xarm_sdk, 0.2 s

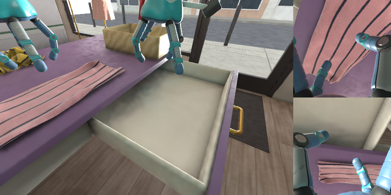R 449 -123 916, 6 7 -100, -13 99 7, 58, tips 0 -36 123, 96 0 108, 0 36 123, -96 0 108. L 493 151 918, 1 1 -100, -50 86 0, 58, tips 0 36 123, 96 0 108, 0 -36 123, -96 0 109. Base. Head -15 38. Camera 161 -22 1025, 76 -21 -62, -26 -97 0
right.set_servo_cartesian([448.5, -122.9, 915.6, 176.2, 4.0, -173.0])
right.set_gripper_position(393)
right.move_thumb(0.0, -35.8, 123.2)
right.move_index(96.2, 0.0, 108.4)
right.move_middle(0.0, 35.9, 123.0)
right.move_ring(-96.5, 0.0, 108.4)
left.set_servo_cartesian([493.4, 151.5, 918.3, 179.9, 0.5, -149.7])
left.set_gripper_position(393)
left.move_thumb(0.0, 35.8, 123.1)
left.move_index(96.5, 0.0, 108.4)
left.move_middle(0.0, -35.9, 123.2)
left.move_ring(-95.9, 0.0, 108.7)
base.move(0.0, 0.0, 0.0)
head.move(-15.0, 37.9)

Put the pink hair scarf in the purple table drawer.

right.set_servo_cartesian([457.0, -82.7, 905.2, 177.1, 3.5, -167.9])
right.set_gripper_position(391)
right.move_thumb(0.0, -35.9, 123.2)
right.move_index(96.2, 0.0, 108.8)
right.move_middle(0.0, 35.9, 122.9)
right.move_ring(-96.7, 0.0, 108.1)
left.set_servo_cartesian([515.3, 156.2, 908.8, 180.0, 0.6, -149.7])
left.set_gripper_position(395)
left.move_thumb(0.0, 36.2, 123.2)
left.move_index(96.0, 0.0, 108.4)
left.move_middle(0.0, -36.5, 123.3)
left.move_ring(-95.1, 0.0, 108.9)
base.move(-0.1, 0.0, 0.0)
